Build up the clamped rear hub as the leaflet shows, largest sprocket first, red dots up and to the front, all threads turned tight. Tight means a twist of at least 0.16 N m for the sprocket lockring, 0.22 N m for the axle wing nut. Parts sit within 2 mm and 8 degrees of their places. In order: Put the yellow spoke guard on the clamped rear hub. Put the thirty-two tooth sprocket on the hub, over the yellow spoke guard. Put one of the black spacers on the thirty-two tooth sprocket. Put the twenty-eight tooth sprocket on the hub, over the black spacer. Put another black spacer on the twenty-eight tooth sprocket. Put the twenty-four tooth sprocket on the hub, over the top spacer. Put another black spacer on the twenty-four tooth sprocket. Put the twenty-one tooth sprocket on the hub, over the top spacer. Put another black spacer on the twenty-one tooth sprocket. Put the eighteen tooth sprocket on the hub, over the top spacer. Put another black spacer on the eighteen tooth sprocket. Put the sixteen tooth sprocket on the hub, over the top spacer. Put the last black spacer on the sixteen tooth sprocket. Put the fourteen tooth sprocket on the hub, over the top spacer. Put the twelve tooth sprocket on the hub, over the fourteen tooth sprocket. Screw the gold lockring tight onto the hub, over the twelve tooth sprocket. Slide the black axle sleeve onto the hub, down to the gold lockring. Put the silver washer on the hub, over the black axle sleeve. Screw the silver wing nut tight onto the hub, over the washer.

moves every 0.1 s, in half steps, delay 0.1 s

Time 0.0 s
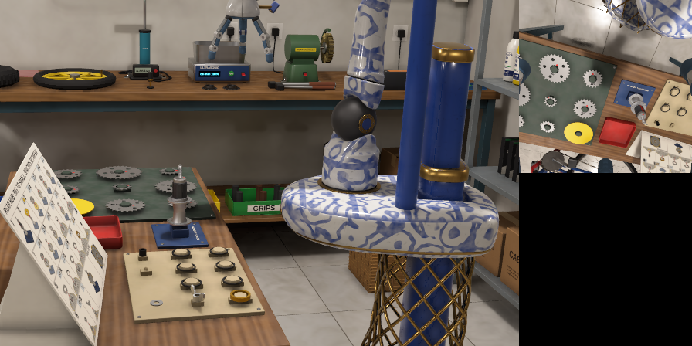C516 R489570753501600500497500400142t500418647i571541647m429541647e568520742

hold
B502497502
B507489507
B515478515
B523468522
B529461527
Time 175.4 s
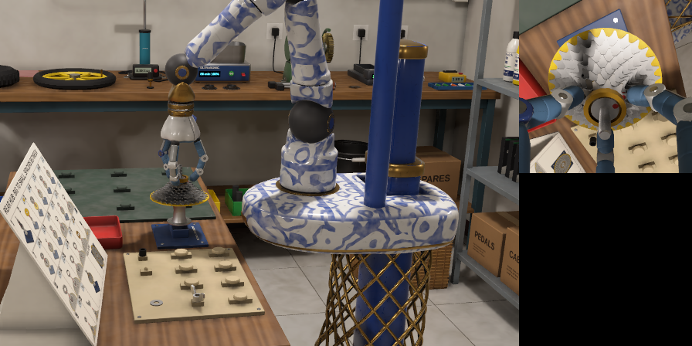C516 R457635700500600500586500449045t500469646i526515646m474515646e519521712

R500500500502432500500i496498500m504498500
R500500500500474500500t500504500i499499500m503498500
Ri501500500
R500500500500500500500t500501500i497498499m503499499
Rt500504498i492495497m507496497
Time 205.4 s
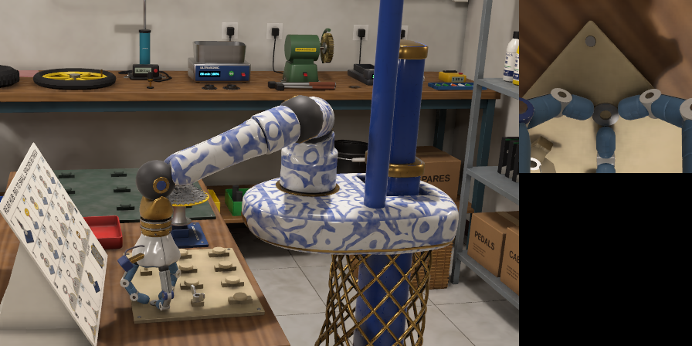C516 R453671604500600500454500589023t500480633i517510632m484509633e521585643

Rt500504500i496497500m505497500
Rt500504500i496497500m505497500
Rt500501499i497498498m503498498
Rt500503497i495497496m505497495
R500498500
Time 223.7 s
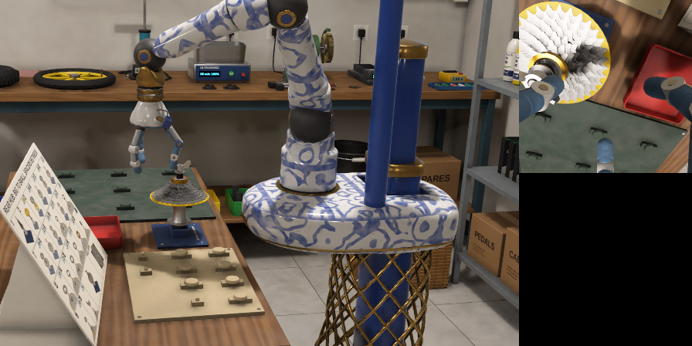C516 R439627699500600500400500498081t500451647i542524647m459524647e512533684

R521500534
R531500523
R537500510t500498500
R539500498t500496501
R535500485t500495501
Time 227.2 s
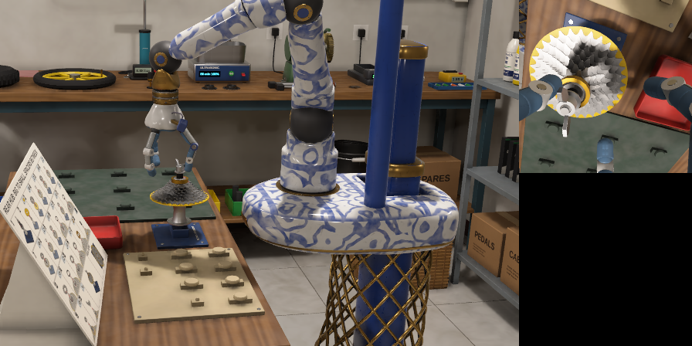C516 R446628695500600500400500499084t500447647i542524647m459524647e518531683

R464500513t500504500
R470500524t500505500e471510494
R481500534t500506500
R492500539t500506500
R506500539
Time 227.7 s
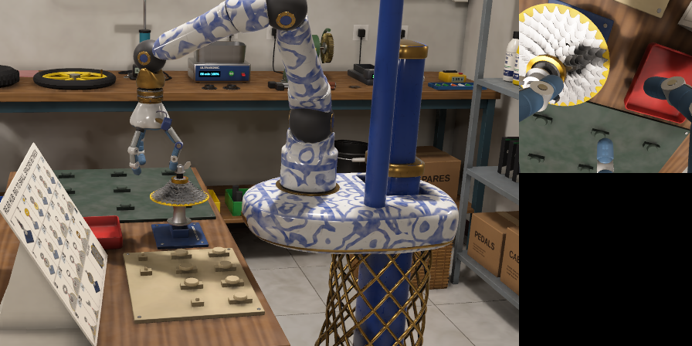C516 R439628699500600500400500500081t500451647i542524647m459524647e511533683

R519500537t500502500
R531500525500500500500
R537500512t500499500
R539500498t500497500
R537500485t500496500
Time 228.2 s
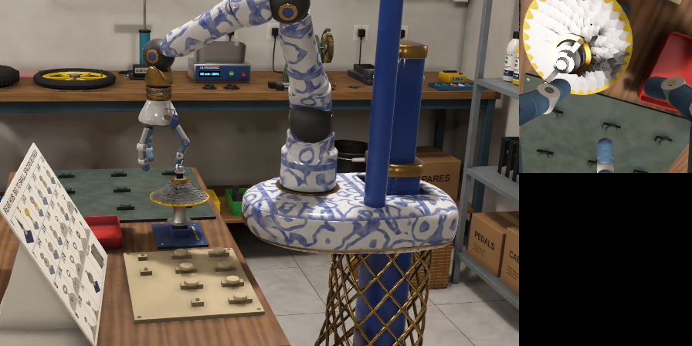C516 R445628706500600500400500500078t500455647i542524647m459524647e517529688

R528500474t500495500e529500492
R521502469t500495500e524504485
R524504477t500496500e523500493
R527506492500502500500t500502500i498499500m503499500e524494504
R529506498t500500501i496498500m504498500
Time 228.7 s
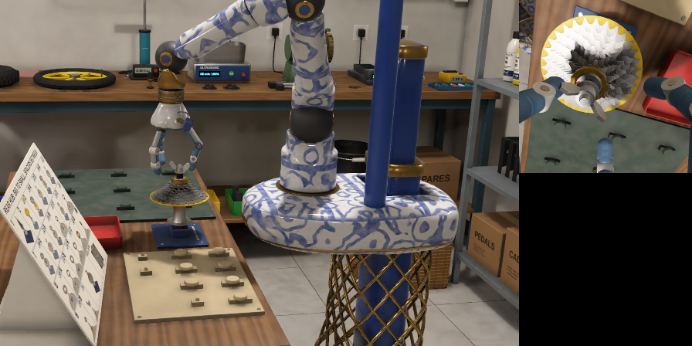C516 R452629700500600500400500500081t500450646i542524647m459524647e524528687

R524506500t500499500i496497500m504498500
R514504500t500499500i496497500m504497500
Ri496497500m504497500
Rt500502500i498499500m502499500
Rt500507500i493497499m506497499
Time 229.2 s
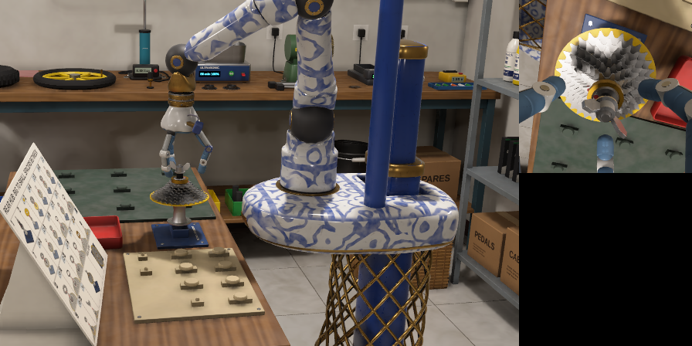C516 R456630700500600500400500500072t500450647i536520647m464520647e527528688

Rt500505500i498499500m502499500
Rt500505500
Rt500505500
R500500500500498500500t500508500i498499500m502499500
R500498500500488500500t500512500i493496500m507496500
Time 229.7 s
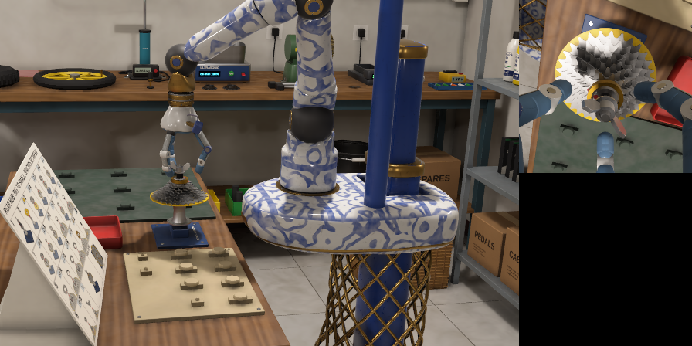C516 R456630700500600500400500500063t500459647i534519647m467519647e527528688

R498496500500478500500t500512500i489494500m511494500
R498498502500474500500t500513500i489494500m511494500
R500500502500478500500t500513500i489494500m511494500
R500500500500488500500t500513500i489494500m511494500
R500498500500504500500t500513500i489494500m511494500
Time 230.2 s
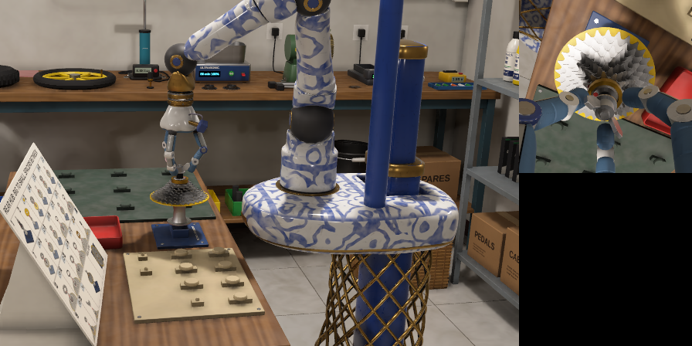C516 R456629700500600500402500483030t500478647i520512647m480512647e526526692

R500500500500540500500t500504498i496497498m504497498
R500500498500576500500t500512494i487492493m513493493
R500500498500596498500t500519490i479488486m520488487e505536428
R498500498500600498500t500523488i474485482m525486483
R498500498500600500500
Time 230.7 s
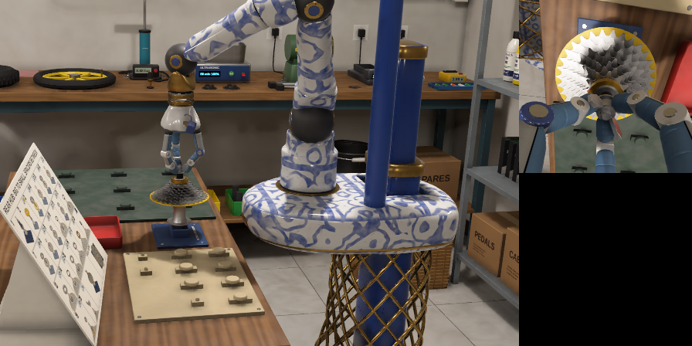C516 R456629700500600500407500536012t500486646i513507646m488507645e527533679

R498500498500598500500t500518490i476488485m522487485
R498500498500600498500t500520489i473488483m523485483
R498500498502598498500
R496502497502600500500i472488482e490554444
R496502497500600500500i471489482m520484484
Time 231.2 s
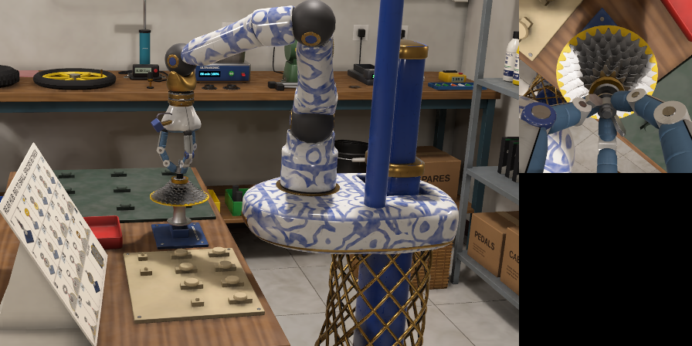C516 R457629700500600500469500595012t500487646i516505646m491508645e526544665

R494502499500600500500i469491481m518483484
R492502499500594500500i467494481m516480485
R490502500500562498500i468491481m517484485e484536473
R489504506
hold
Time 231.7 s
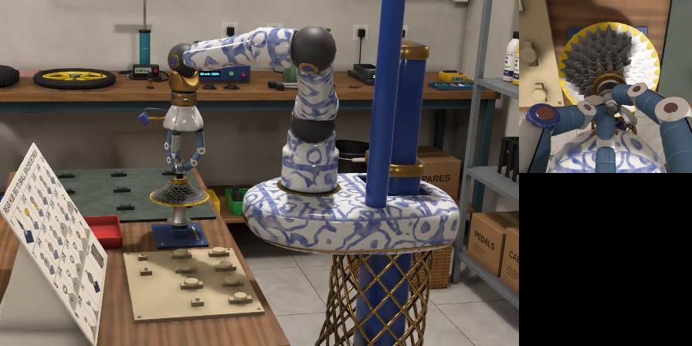C516 R458629699500600500537500593007t500493643i521503647m494501642e525553657

R489506508500504500500
hold
hold
R487504508500464498500t500510494i474490486m513494491
R487504508500426500500t500503498i490497496m505498497
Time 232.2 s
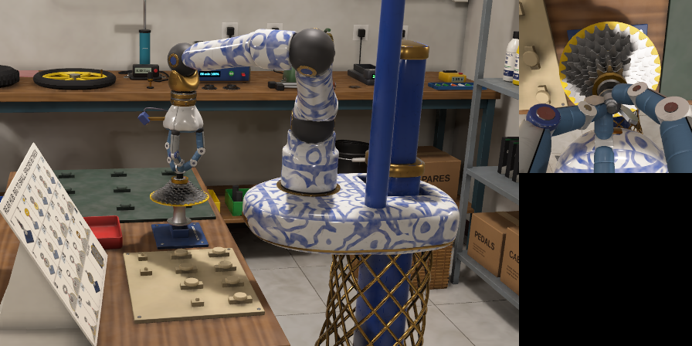C516 R458629699500600500536501593007t500493643i521503647m494501642e525552658

R489504506500416500500t500499500i501500500m501500500
R491502505502426502500
R493488505500452500500t500500499i504500501m502502500e503478521
R495472503500480500500e505488509
R499450504t500499499i504502500m501504499e515490508
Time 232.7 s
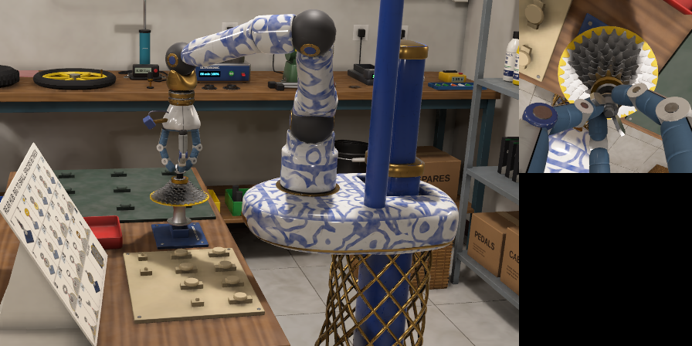C516 R457627700500600500479500598013t500489644i521504647m489499643e527544665

R507432505t500488501i506507500m493509501e525486510
R523420507t500480502i508511499m485512503e537486512
R537414510t500478502i511513499m481514503e545488511
R543416510t500479502i513512500m480514503
R543426510t500481501i514511500m481513501
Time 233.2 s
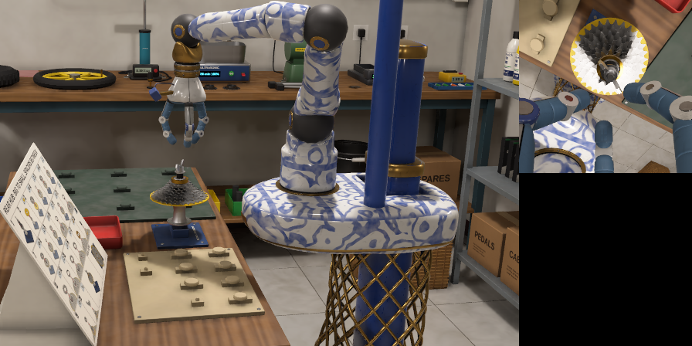C516 R462608701499600499478500598047t500469646i531516647m475513646e537541668

R533444509t500481501i515510500m482511501
R525458508t500482500i515510500m483510500
R513476506t500484500i514509500m484509500
Ri508505500
R500500500
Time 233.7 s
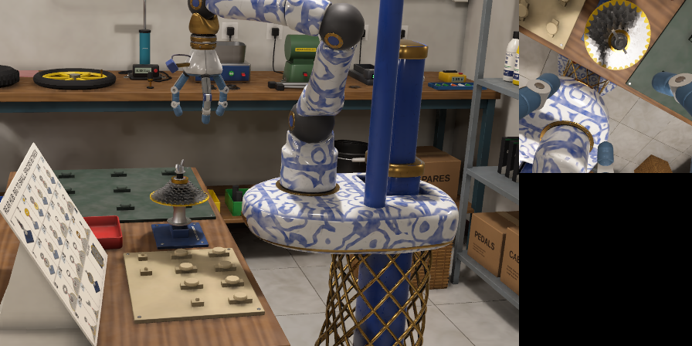C516 R468597703500600499478500598104t500440647i553530647m449529647e541541669

Rt500498500
hold
hold
hold
hold
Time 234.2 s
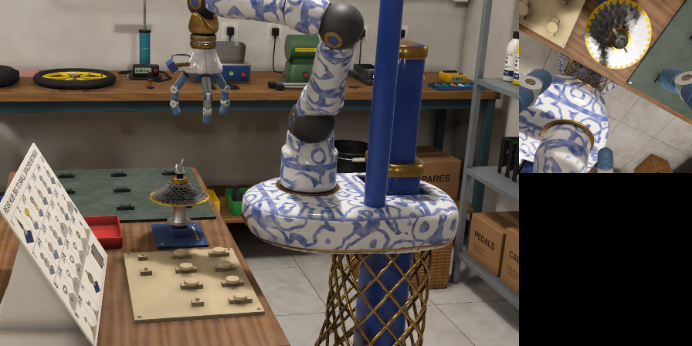C516 R468597703500600500478500598110t500437647i554531647m445531647e541541669

hold
hold
hold
hold
hold
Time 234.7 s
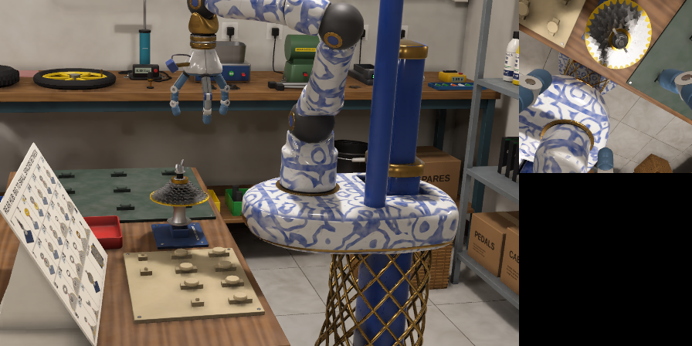C516 R468597703500600500478500598110t500437647i554531647m445531647e541541669

done
